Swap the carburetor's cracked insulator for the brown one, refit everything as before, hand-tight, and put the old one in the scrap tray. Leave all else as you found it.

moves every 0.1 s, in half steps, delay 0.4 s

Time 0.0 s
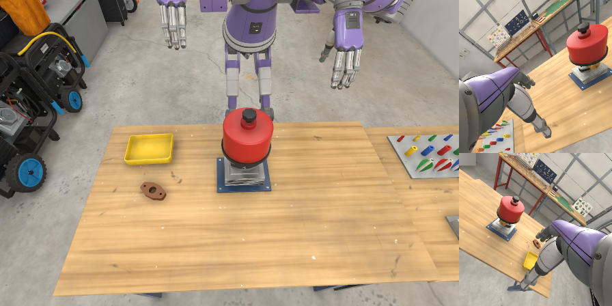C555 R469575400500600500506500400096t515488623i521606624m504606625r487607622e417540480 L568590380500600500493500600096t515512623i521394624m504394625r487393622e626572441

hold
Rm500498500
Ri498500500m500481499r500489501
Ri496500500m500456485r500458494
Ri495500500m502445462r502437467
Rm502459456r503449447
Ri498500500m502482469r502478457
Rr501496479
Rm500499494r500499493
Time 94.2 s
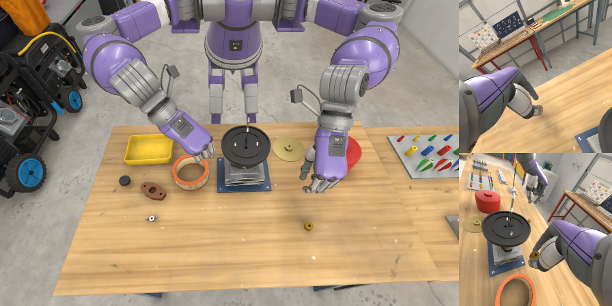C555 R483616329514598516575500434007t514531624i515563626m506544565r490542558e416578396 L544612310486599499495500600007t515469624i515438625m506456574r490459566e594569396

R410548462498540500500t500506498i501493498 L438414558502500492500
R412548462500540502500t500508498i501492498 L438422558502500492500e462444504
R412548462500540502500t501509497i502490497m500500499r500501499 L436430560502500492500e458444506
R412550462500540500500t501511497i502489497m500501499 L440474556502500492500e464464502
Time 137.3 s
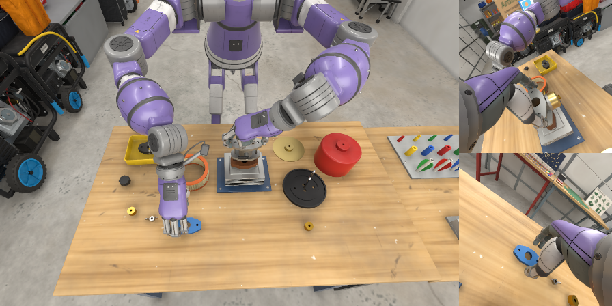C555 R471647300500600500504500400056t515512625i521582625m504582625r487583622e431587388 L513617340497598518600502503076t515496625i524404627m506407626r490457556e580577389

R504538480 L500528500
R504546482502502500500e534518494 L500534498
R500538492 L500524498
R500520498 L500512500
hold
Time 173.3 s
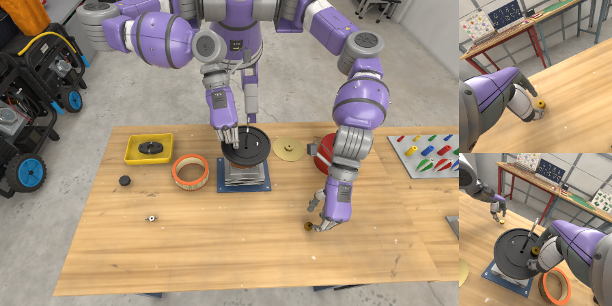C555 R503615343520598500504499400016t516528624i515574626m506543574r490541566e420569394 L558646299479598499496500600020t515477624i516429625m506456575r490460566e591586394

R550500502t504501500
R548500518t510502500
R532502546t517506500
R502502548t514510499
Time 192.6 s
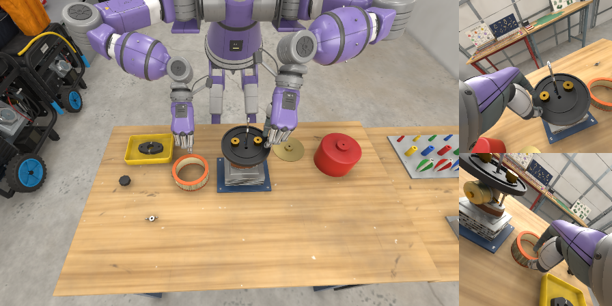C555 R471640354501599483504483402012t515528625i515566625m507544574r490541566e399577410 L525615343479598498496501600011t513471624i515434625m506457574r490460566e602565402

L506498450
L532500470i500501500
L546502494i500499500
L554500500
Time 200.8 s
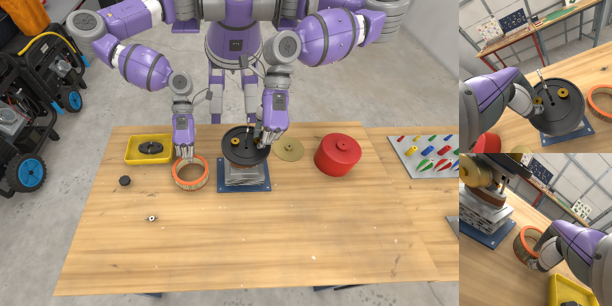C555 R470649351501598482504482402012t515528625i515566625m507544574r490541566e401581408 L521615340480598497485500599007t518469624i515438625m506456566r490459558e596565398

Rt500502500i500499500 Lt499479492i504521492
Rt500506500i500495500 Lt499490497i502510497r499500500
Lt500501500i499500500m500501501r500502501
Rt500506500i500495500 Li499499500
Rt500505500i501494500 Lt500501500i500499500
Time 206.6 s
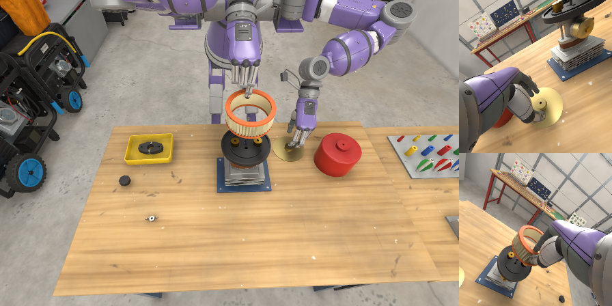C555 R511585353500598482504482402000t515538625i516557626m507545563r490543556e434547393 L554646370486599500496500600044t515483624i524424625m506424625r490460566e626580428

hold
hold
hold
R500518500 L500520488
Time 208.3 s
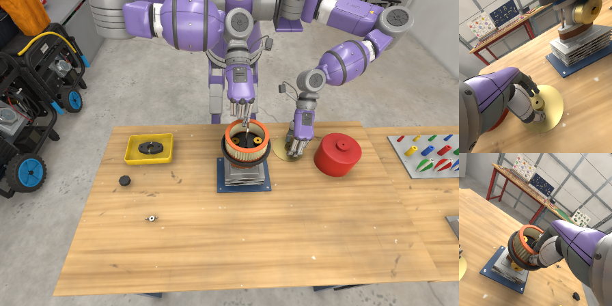C555 R511609353501598482504482402000t515538625i516557626m507545563r490543556e433560389 L554655366486599498496501600043t515482624i524424625m506425625r490460566e624583425

Rt500494500i499506500m500500502r500499501 Lt500496500i500505500m500505500
Rt500492500i499507500r500499505 Lt500501500i500505500m500505500
Rm500499507r500498506 Li500505500m500504500
Rm500497506r500498506 Li500505500m500504500
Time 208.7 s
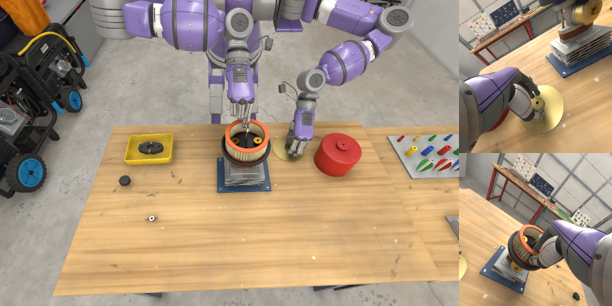C555 R511610353501598482504482402001t515536625i516559626m507545563r490543556e433560389 L554655366486599498496501600032t515477624i524431625m506429625r490460566e624583425

Rm499499507r500499505 Li500499500m500504501
Rm499500505 Lm500504501
Lm500504501
Rr500500501 Lm500502500
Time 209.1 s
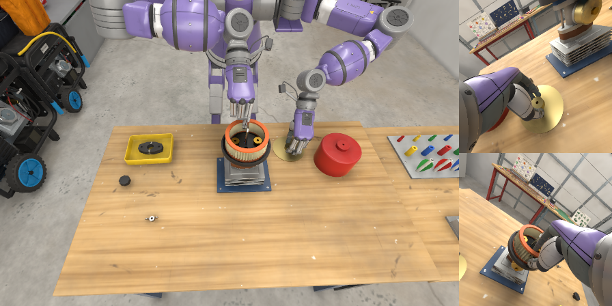C555 R511610353501598482504482402012t515528625i515566626m507545566r490541560e433560389 L554655366486599498496501600026t515477624i524436626m507435625r490460566e624583425

Rm500500501 Lt501491499i499504499m500502499
L500504502502500500500t501484497i499508498m499505498r500500497
R500496500 Lt502480495i499509497m499507496
R500478500 Li499507498m499508497r500500497
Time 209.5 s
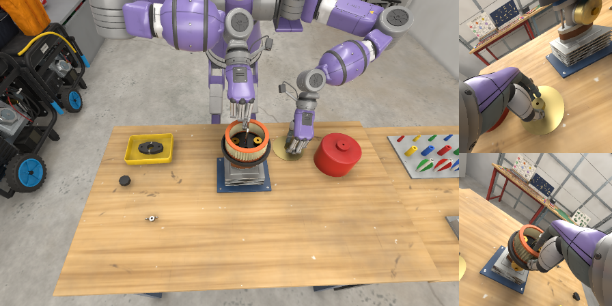C555 R511610353501598482504482402013t515527625i515567626m506543573r490540565e433560389 L554655366486599498496501600027t515479625i524436626m507439626r490460566e624583425

R500462500e498474508 Li499507498m500509496r500500497
R500470500 Li499508498m500508497
R500488500 Lt501483496r500500497
hold
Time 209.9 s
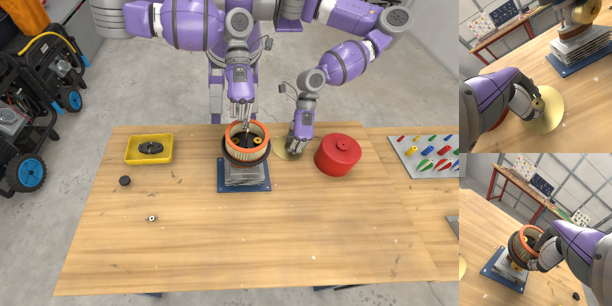C555 R511609353501598482504482402013t515527625i515567626m506543574r490540566e433560389 L554655366486599499496501600022t515476624i524439625m506439625r490460563e624583425

Lr500499497
R500496500t500501500i500498500 L500498502
R498476498t501506499i501493499 L500476500
R492454494t500502500i500498500 L496446498t501485497i499507498m499507498r500499498
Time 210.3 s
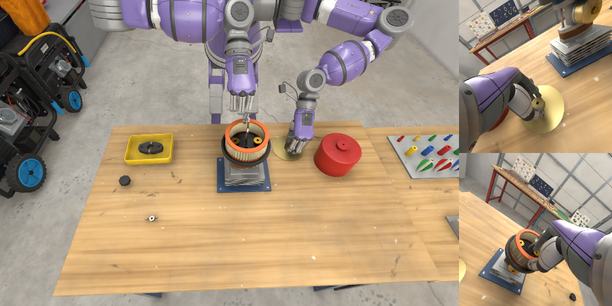C555 R511604353501598482504482402013t515527625i515567626m506543574r490540566e433556390 L554655366486599499496501600021t515476624i524439625m506439625r490460560e624583425

R470450478502498500500 L486414492t500487497i499506498
R444464460504498500500 L476396484t500488497m500506498e488452482
R426498446506498500500 L468388478t501486497i498507498r500499499e486444476
R420530440506496500500 L466388476t501484496m500507497e480446470
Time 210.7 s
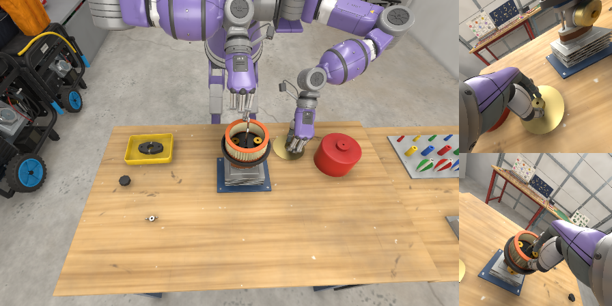C555 R511601353501598482504482402008t515530624i516563625m506543574r490540566e433556391 L554652366486599499496500600022t515475624i524439625m506439625r490459558e624583426

R418550440506496502500 L466390478t501482495i498508497m499508496e476448472
R418550440506496502500 L464388478e470444470
R420552442 L466392478e468446472
R420550442504498500500 L466390476m500508497e466446474
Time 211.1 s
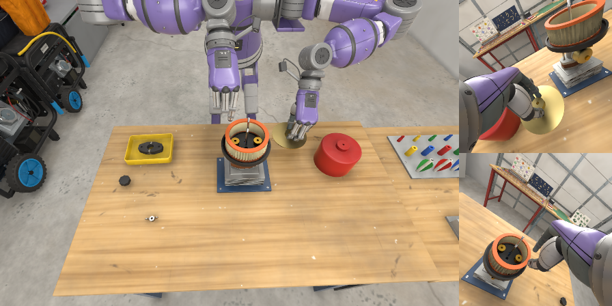C555 R499597345501599485506485401009t515530625i515564626m506543574r490540566e425555394 L549631363486599499496501600022t515476624i524439625m506439625r490457556e623574423

R420548442506496500500 L466390476e464446476
R418552440506496500500 L464388476e458444476
R422550442506498500500 L454400470
R418552440506498500500 L440410460
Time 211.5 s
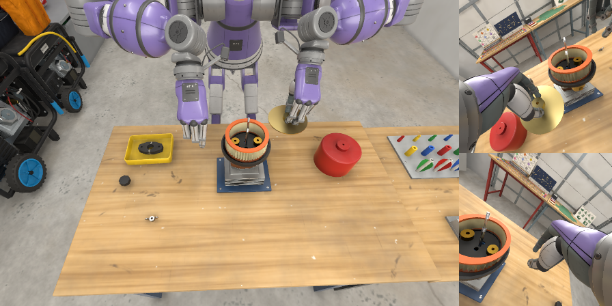C555 R482607332501599489508489401009t515530625i515564626m506543574r490540566e414563399 L542608358486599499496500600021t515475624i523438625m505440625r490457555e617563418

R420550440504496500500e498520498 L422440450
R420550440504496502500 L412470442
R424556444504498502500 L416504444
R430566448504498502500 L428528450e428502458
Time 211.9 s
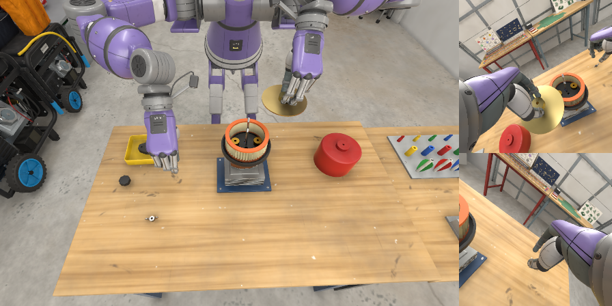C555 R466617320501600494511494401009t515530625i515564626m506543574r490540566e409569401 L534587353486599499496500600021t515475624i523438625m506440625r490457555e609552412

R448576460504498500500 L458542470498500500500
R464584472502498500500 L482542488
R482576486 L498528498
R494554496 L502510500
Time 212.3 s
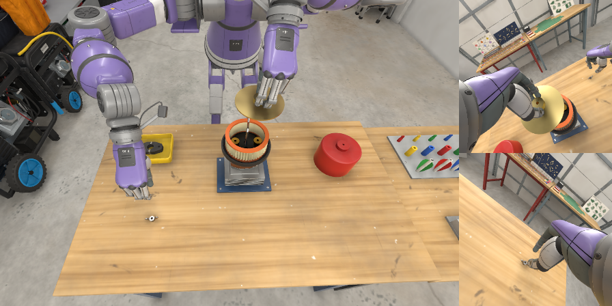C555 R451627310500600498513498401009t515530625i515564626m506543574r490540566e410574400 L518581343486599500496500600021t515475624i523438625m506440625r490457555e591547401

R498530500
hold
hold
R502500500
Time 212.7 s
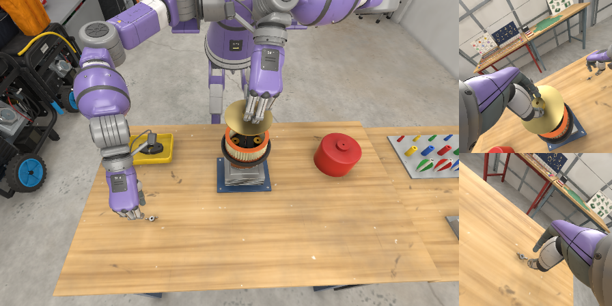C555 R443644304500600500514500401009t515530625i515564626m506543574r490540566e414583397 L512589339486599499496500600021t515475624i523438625m506440625r490457555e586549398

hold
hold
L500500502498500496500
L500500502496500494500t500483495i499509497
L500502502
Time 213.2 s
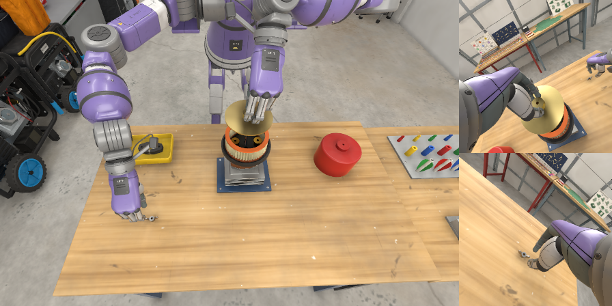C555 R443647304500600500514500401009t515530625i515564626m506543574r490540566e414585397 L513589339486599499496500600021t515475624i523438625m506440625r490457555e586549398

L500506502
L500510500
L500510500
hold
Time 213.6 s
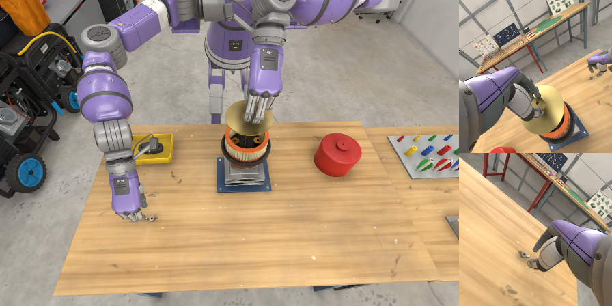C555 R443647304500600500514500401009t515530625i515564626m506543574r490540566e414585397 L513589339489599497496502600021t515475624i523438625m506440625r490457555e586549398

hold
hold
R500518490 L500518500
R502538482 L500538500
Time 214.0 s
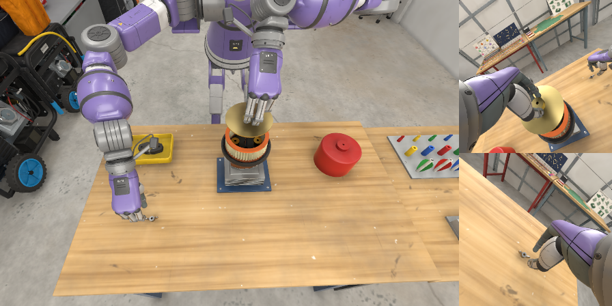C555 R443647304500600500514500401009t515530625i515564626m506543574r490540566e414585397 L513591339489599497496502600021t514475624i523439625m506439625r490457555e586549398

R502546486 L500552500
R502536494e516512494 L500550500e502516498
R500520498500498502500 L500542500
L500530502
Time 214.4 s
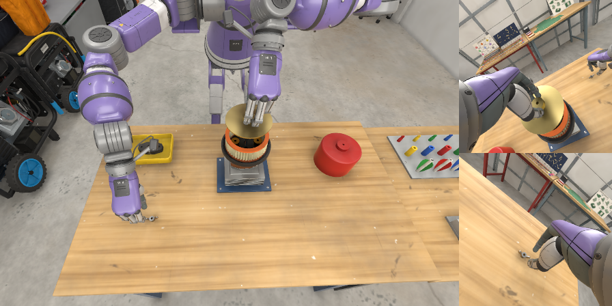C555 R443649302500600500514500401009t515530625i515564626m506543574r490540566e415585397 L513593339489599497496502600021t514475624i523439625m506439625r490457555e586550397

R500502500500500500500 L500520500
L500506500
hold
hold
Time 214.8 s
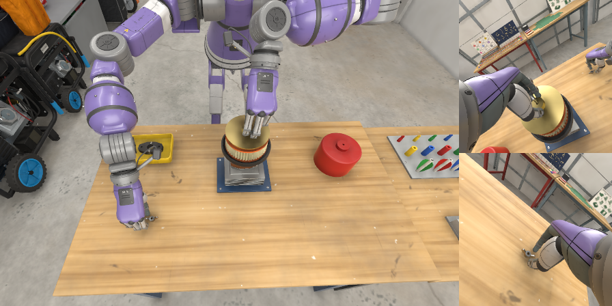C555 R443655301500600500515500401009t515530625i515564626m506543574r490540566e419589395 L513603339489599497496502600021t514475624i523439625m506439625r490457555e587554396

Rt500503500i500496500 Lt501487497i499507498m500506497
Rt500505500i501494500 Lt500496499i500502499m500502499
Rt500505500i501493500 Lt500501500i500499500m500499500
Rt500505500i501493500 Lt500501500i500499500m500499500
Rt500505500i501493500 Lt500501500i500498500m500498500
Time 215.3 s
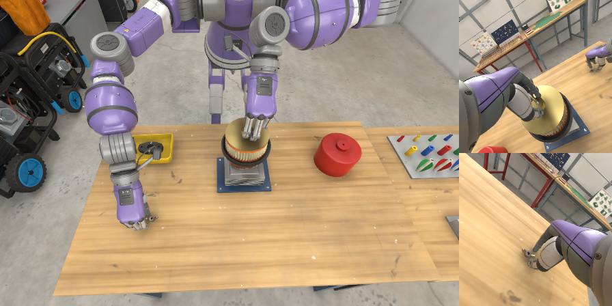C555 R443655301500600500515500401009t515530625i515564626m506543574r490540566e419589395 L513604339489599497496502600021t514475624i523439625m506440625r490457555e587555396

Rt500505500i501493499 Lt500502500i500497500m500498500
Rt499505500i500495499 Lt500505500i500493500m500492500r500501502
Rt500502499 Lt501509500i500489500m500487500r500501505
Rt501506498i501493498m500500499r500500499 Lt501506500i500490500r500502507
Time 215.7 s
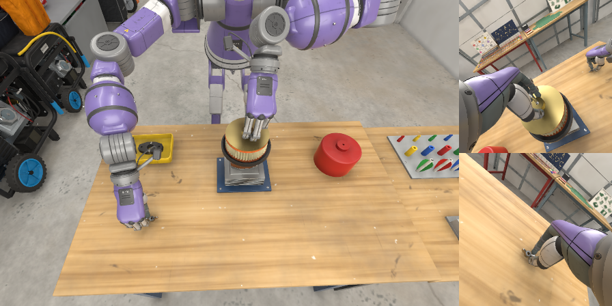C555 R443655301500600500515500401000t515535625i516556626m506543574r490540566e419589395 L513604339489599497496502600025t514477624i524437625m506438625r490457555e587555396

Rt501510496i502488496m500500497r500500497 Lt501501500r500502506
Rt501512495i502487495 Lr500501505
Rm500500497r500500497
Rt502513496m500500497r500500497 L500498500r500500502
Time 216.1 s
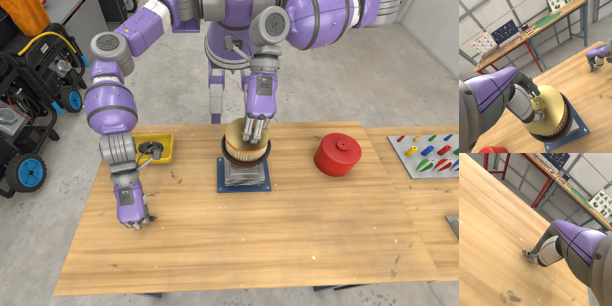C555 R443655301500600500515500401000t515538625i516553626m506543574r490540566e419589395 L513604339489599497496502600041t515484624i524428625m506428625r490458559e587555396

Rm500500497 L500486500
Rm500500497r500500497 L500468500r500500501
L500452500
Rt502512496i502487495m500500497r500501497 L500444500
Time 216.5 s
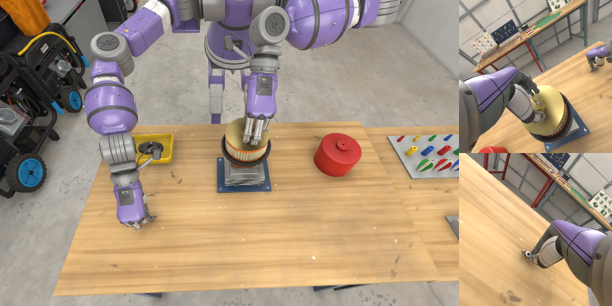C555 R443655301500600500515500401000t515538624i517551626m506543570r490540562e419589395 L513604339489599497496502600044t515483624i524424625m506424625r490459565e587555396

L500446500
Rm500500497r500501498 L500456500
L500476500e494480506
L500490500e496488504
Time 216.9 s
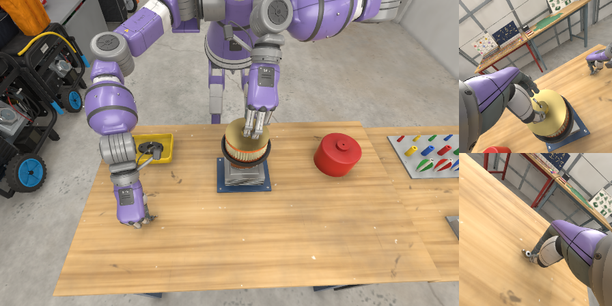C555 R443655301500600500515500401000t515539624i516552626m506543567r490540559e419589395 L513597339489599497496502600044t515483624i524424625m506424625r490460566e587553397

Rm500501499r500501499
hold
R500496500 L504502500t500503500i500497500m500497500
R502476502 L520510504500500498500
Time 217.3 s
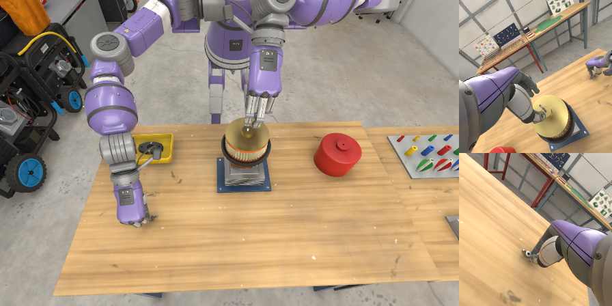C555 R443655301500600500515500401000t515539624i516552626m506543564r490541557e419589395 L513590339489599497496502600044t515483624i524424625m506424625r490460566e586549398

R508452506 L542520510
R528430516 L566532514500500498500t500501500
R550424528500502500500 L584540518502500496500
R564422536498504500500e484450510 L592544520502500496500e574526540
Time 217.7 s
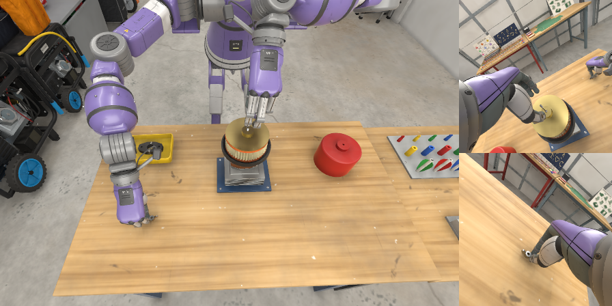C555 R443655301500600500515500401000t515539624i516552626m506544563r490542556e419589395 L513590339489599497496502600047t515484624i524423625m506423625r490460566e586548398

R570424542 L594544522502500496500e574526546
R574424544500504500500 L594546522502500496500e572526552
R574428542500504500500 L594548522502500496500
R574428540 L594544520502500496500
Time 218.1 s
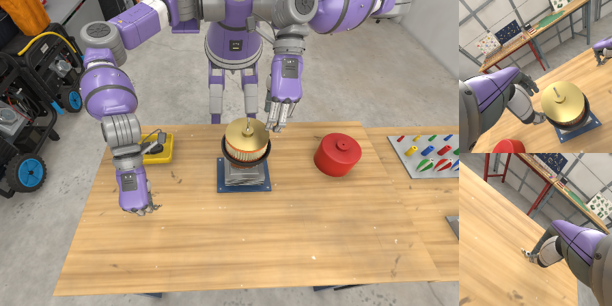C555 R448643304500600499514499401000t515539624i516552626m506544563r490542556e415583396 L525595342491600498496502600050t515486624i524421625m506421625r490460566e596553402

R572426542500502500500 L594544520500500496500
R572426542498502500500e518458494 L592544520500500496500
R572426542498504498500e526454490 L594546522502500496500
R574426542 L596546522502500496500
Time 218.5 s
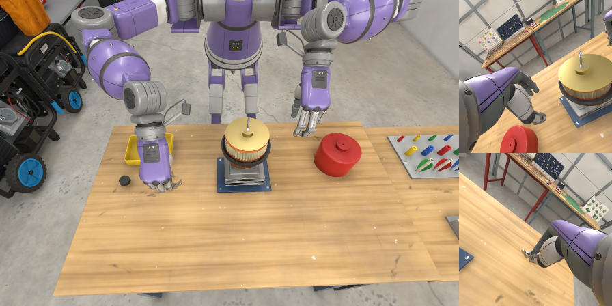C555 R465625314500600498511498401000t515539624i516552626m506544563r490542556e414574397 L547606347494600499496501600050t515486624i524421625m506421625r490460566e611558412

R572428542500504500500 L594546520502500494500
R572428542 L590544520
R574426544498502500500 L586540518500498496500
R574426542498502500500e550450492 L568532516
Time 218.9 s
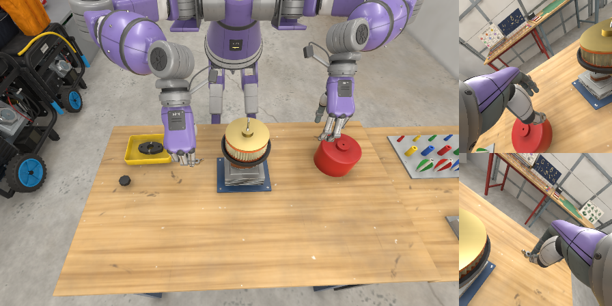C555 R478612321500600496509496400000t515539624i516552626m506544563r490542556e417565396 L564614351496600499496501600050t515486624i524421625m506421625r490460566e623566425

R572430540500504500500 L546522510500500498500
R568446538500504500500 L526512506
R560470534
R538502522
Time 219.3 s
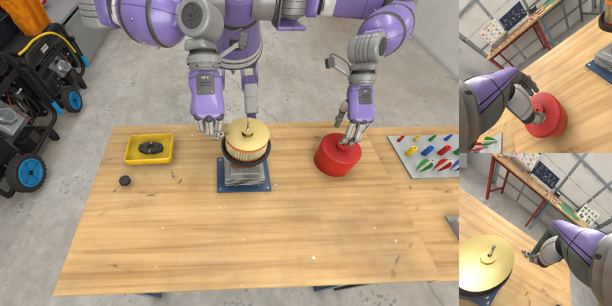C555 R495595331500600495507495400000t515539624i516552626m506544563r490542556e425557394 L585624355499600499496501600050t515486624i524421625m506421625r490460566e630573439

R516524510
R500524500
R498510500
hold
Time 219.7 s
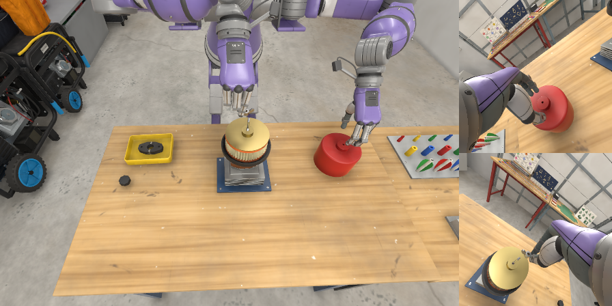C555 R507586338500600495504495400000t515539624i516552626m506544563r490542556e435549392 L590626356500600499496501600050t515486624i524421625m506421625r490460566e631575443

R500500500
hold
R500502498
R500504498
